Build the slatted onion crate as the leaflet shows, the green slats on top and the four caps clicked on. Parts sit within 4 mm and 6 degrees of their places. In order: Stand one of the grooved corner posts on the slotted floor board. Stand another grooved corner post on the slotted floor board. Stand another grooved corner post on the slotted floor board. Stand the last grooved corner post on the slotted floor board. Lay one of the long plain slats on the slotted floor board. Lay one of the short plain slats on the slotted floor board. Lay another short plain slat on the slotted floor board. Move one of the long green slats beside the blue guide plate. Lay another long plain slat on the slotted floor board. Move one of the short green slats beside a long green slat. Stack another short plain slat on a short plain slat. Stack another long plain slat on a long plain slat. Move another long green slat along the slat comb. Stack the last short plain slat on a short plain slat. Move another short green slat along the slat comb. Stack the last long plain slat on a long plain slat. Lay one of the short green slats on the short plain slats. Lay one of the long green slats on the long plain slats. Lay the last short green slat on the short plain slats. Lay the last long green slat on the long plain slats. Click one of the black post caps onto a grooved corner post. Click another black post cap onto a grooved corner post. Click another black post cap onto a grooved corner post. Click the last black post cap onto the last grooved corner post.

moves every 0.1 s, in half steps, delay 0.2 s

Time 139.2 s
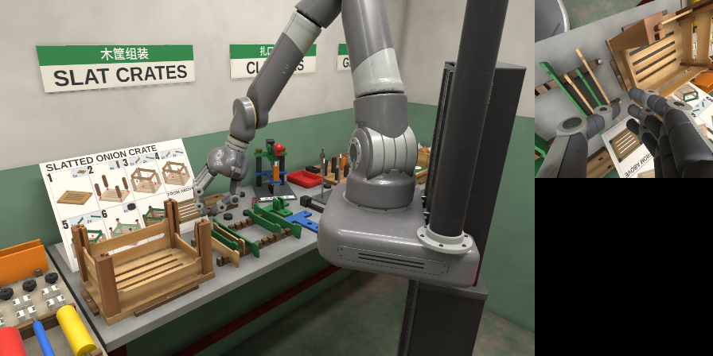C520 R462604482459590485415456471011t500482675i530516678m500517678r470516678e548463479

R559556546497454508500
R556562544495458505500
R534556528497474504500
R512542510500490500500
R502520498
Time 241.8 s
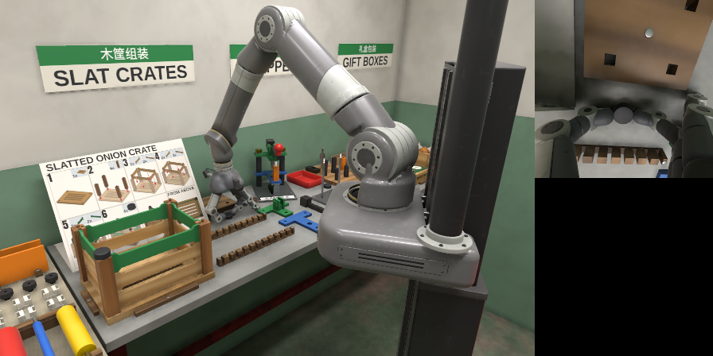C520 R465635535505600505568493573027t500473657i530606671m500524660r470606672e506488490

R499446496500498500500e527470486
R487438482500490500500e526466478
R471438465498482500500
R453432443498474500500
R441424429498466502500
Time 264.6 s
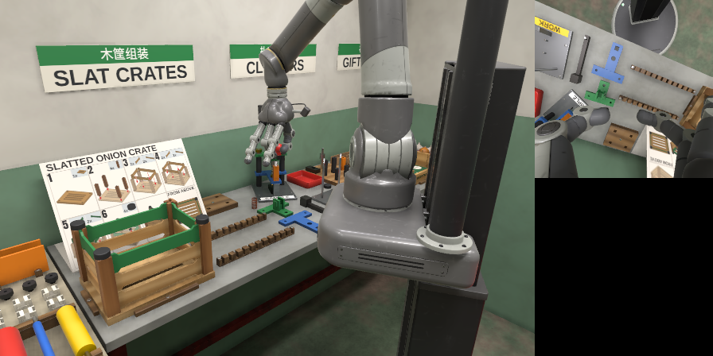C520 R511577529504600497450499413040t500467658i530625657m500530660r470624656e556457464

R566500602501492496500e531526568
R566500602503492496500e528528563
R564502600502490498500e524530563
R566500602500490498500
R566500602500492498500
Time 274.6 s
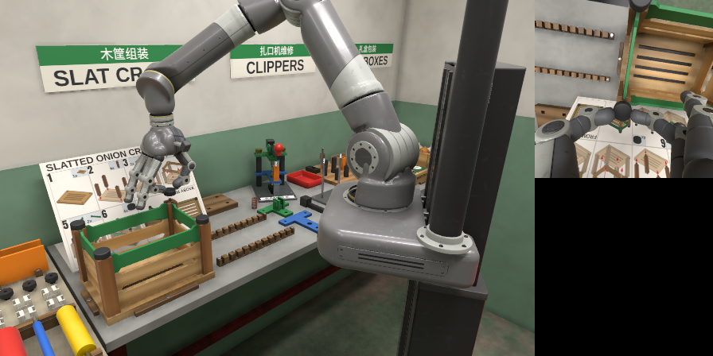C520 R432589481501600500431500428023t500474658i530600674m500520661r470601673e517473478

R498518500491500490500
R498518500495500495500
R498516500
R502508502
R502502500
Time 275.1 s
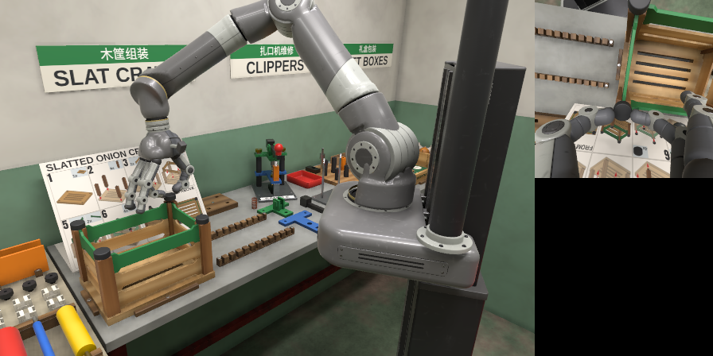C520 R431593481508599491431500428023t500474658i530600674m500520661r470601673e512478483

hold
hold
R500502500t500503499m500495498
Rt500501499m500498499
R500500500t500499500m500501500
R500496500502500500500t500498500m500502500
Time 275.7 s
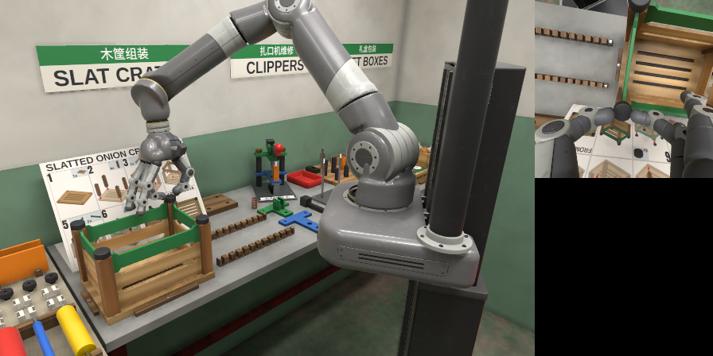C520 R431594481508599491431499428023t500474658i530600674m500520661r470601673e513478483

R500490500504500503500t500496500m500504500
R502486500505500505500t500496500i500510494m500507500r500510494
R502488500511500510500t500498500i500516490r500515491
R502490500512500514500t500507500i500523484m500494500r500523484
R502494498509500510500t500508500m500494500
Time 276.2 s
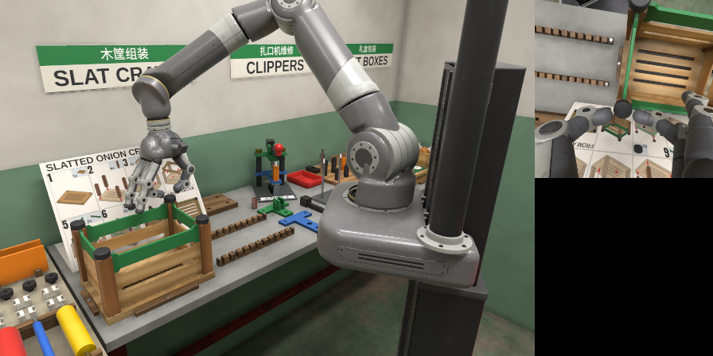C520 R431592481504600496431500428033t500470658i530608670m500526661r470608669e515475480

R500500500m500494499
R498504502t500504500i500503497m500494499
R500504500m500494500
Rt500502500m500495500
R500502500t500504500m500495500
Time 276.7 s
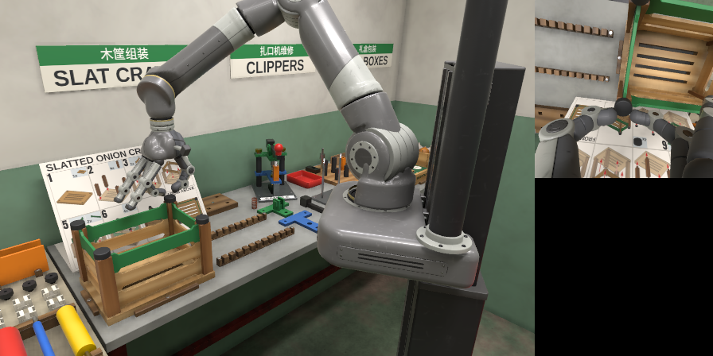C520 R432591481500600500431500428016t500478658i530624658m500517660r470625657e517473478

Rt500504500m500495500
R500502500t500505499m500495500
R500502500t500505499m500495500
R500504500t500505500m500495500
Rt500504500
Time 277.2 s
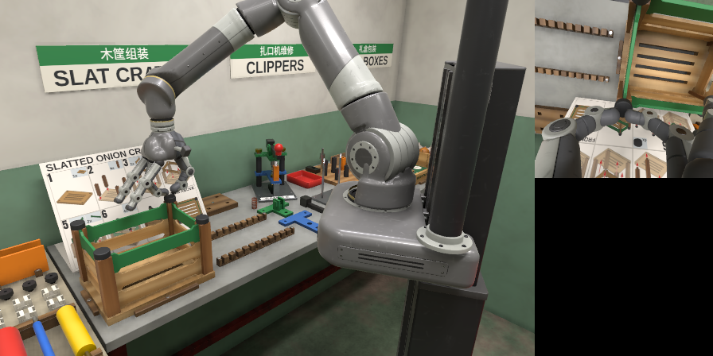C520 R432592481500600500431500428004t500483658i530624657m500510660r470625657e517473478

R500502500t500505500
R500502500t500505500
R500504500t500505499
R500510500t500502498i500498502m500496497r500498502
R502516498i500493506r500493506
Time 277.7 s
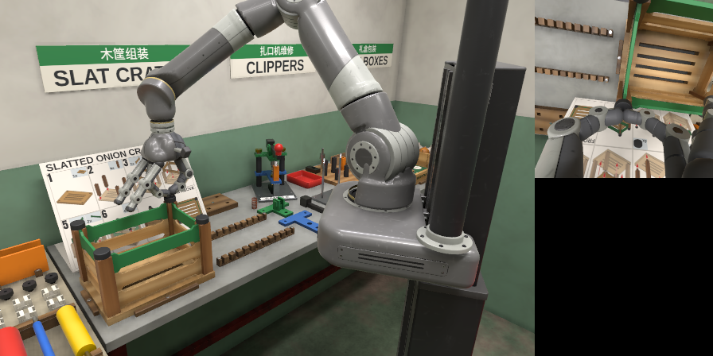C520 R431593481500600500431500428000t500488659i530624657m500508661r470625657e517473478

R502522498t500503497m500492496
R502528500t500505497i500492506m500490495r500492506e491512515
R502534500i500492506r500492506
R502538500i500492506r500492506
Rt500505500i500492505m500491498r500492505
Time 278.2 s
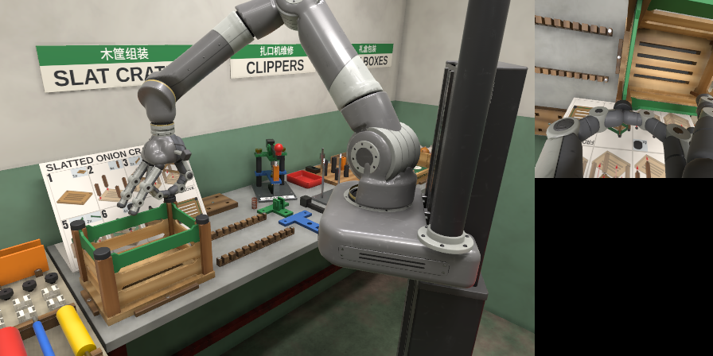C520 R431594481499600501431500428000t500489655i530615664m500506657r470615664e516474480

Ri500492505r500492505
Ri500492505r500492505
Ri500492505r500492505
Ri500493504r500493504
R502522500t500502502i500502499m500495501r500502499
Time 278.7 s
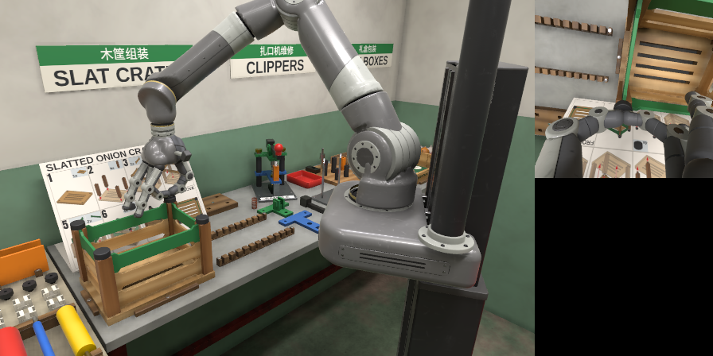C520 R431595481499600501431500428000t500488654i530603672m500506656r470603672e516474479

R502508500t500497503i500514491m500504503r500515490
R502488500t500485504i500516490m500518504r500522485
R501466496t500494503i500516489m500510503r500518486
R499444482t500488502i500513490m500513502r500511491
R496432463t500485501m500515501
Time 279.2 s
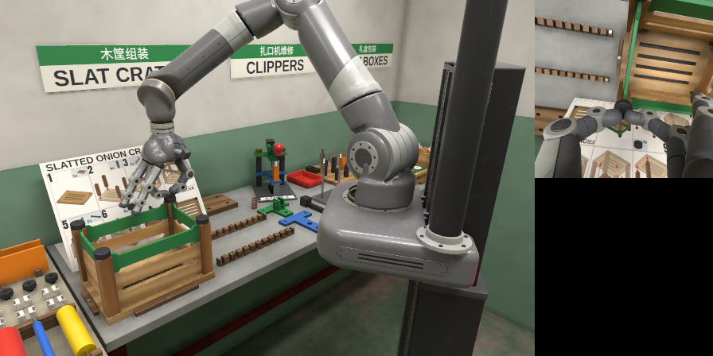C520 R431591481500600500431500428014t500480657i530616664m500517660r470620661e517473478

R491422442t500481506m500523510
R491414430t500478515i500502498m500524517
R492414426t500474516m500528515
R492420428t500475512m500521508
R492440440i500502498
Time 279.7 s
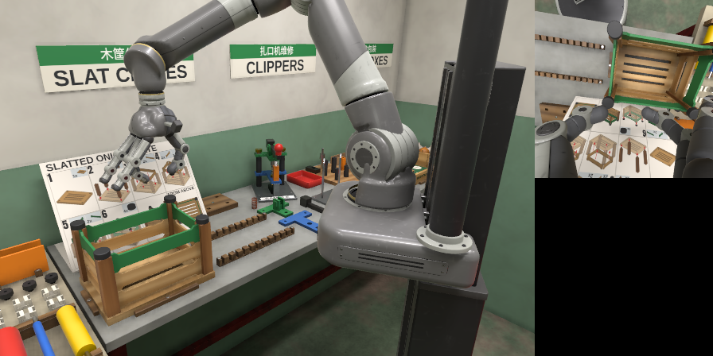C520 R430569465499600500431500428069t500455670i530623659m500548676r470624657e523465467

R492462448i500503497
R495484457
R494498463t500499500
R496506465e490504500
R497510469e491506503
